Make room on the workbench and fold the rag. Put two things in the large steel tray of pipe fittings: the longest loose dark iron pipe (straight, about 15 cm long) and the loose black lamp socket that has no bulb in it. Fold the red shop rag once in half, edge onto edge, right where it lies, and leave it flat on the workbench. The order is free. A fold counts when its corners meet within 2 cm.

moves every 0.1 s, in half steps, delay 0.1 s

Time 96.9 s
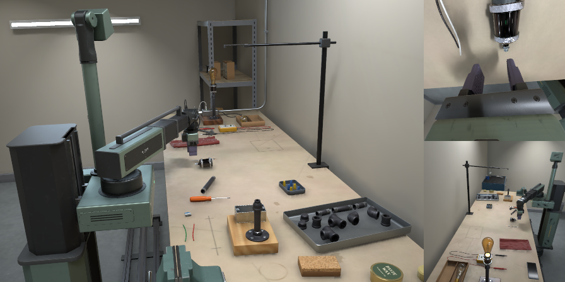C517 R474660711499600500520500402054e465611688

R558500482500508498500
R531500490
hold
R500500500
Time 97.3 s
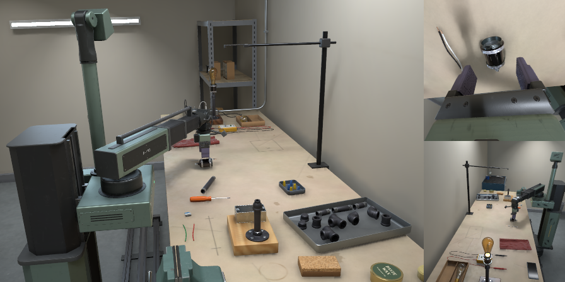C517 R487660707500600500514500401078e476611685

hold
hold
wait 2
R498500502
hold
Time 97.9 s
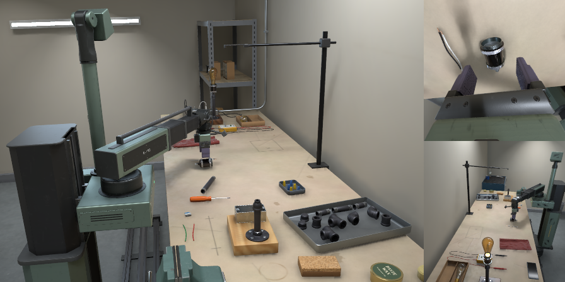C517 R487660707500600500515500401078e476611685

hold
hold
R500504500
R500518500e500518500
R500534500e500534500
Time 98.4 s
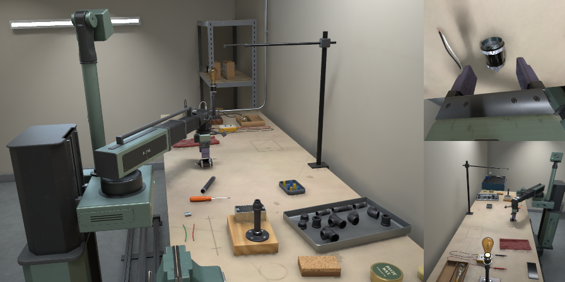C517 R487661707500600500515500401078e476612685

R500546500e500542500
R500552500e500544500
R500554500e500544500
R500548500e500542500
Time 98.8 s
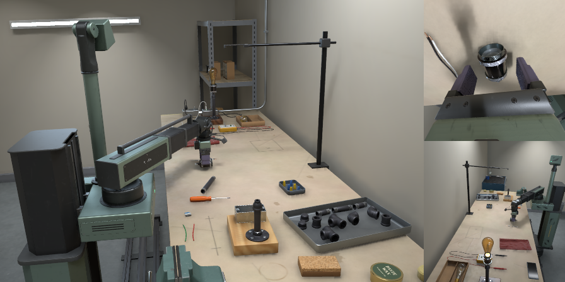C517 R487672707500600500515500401078e476623685

R500536500e500536500
hold
hold
R500498500500500500460
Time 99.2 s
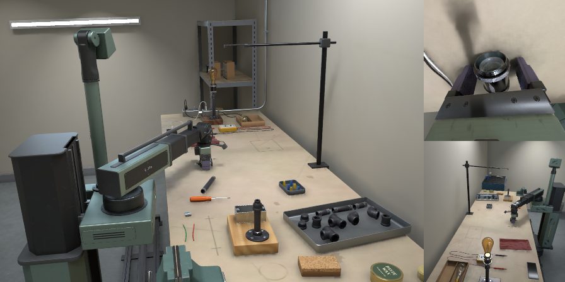C517 R487676707500600500515500401078e476628685

R500500500500500500460
R500500500500500500460
R500500500500500500460
R500500500500500500460
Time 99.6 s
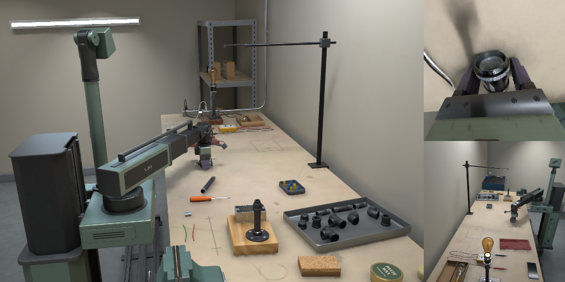C517 R487676707500600500515500401055e476627685

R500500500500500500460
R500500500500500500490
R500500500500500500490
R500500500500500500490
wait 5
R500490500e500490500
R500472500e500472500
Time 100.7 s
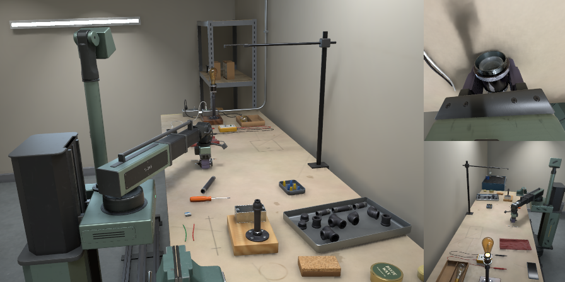C517 R487676707500600500515500401046e476627685

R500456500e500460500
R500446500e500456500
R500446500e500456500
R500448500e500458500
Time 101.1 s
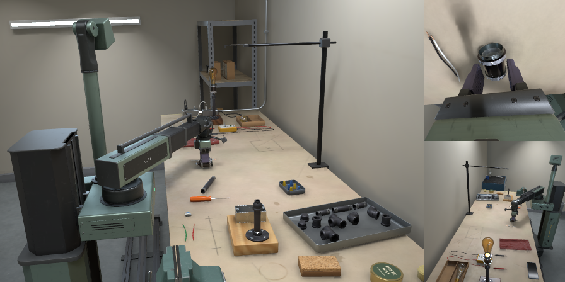C517 R487667707500600500515500401046e476619685

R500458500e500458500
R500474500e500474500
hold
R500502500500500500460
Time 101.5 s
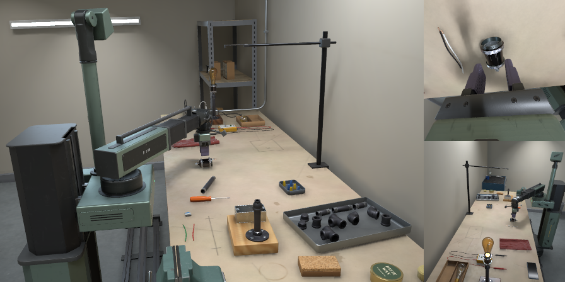C517 R487660707500600500515500401036e476611685

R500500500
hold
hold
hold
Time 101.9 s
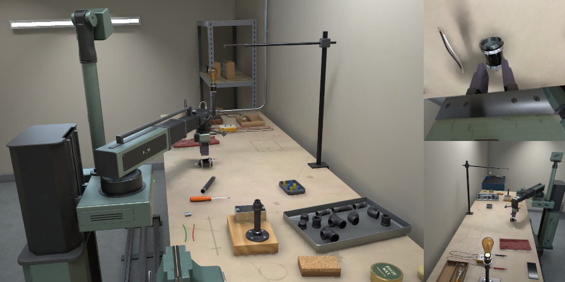C517 R487660707500600500515500401021e476611685

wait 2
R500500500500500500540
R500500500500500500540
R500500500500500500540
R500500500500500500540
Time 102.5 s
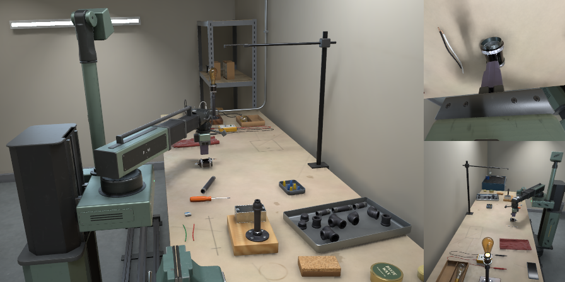C517 R487660707500600500515500401000e476611685

R500500500500500500540
R500500500500500500540
R500500500500500500540
R500500500500500500532
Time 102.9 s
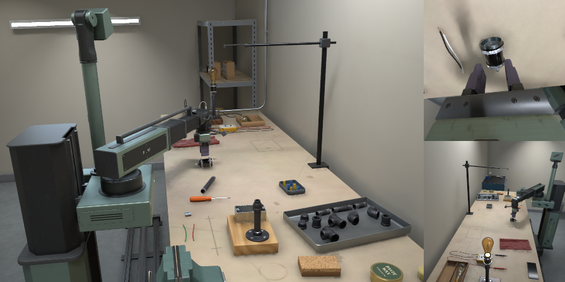C517 R487660707500600500515500401046e476611685

hold
hold
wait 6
R500502498
R500512498e500512498
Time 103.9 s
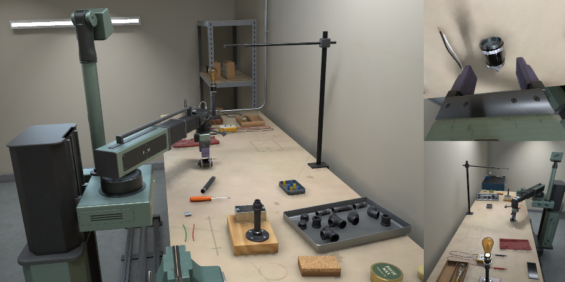C517 R487660707500600500515500401078e476611685

R502528500e500528500
R502544502e500540500
R500552500e500544500
R500556500e500544500
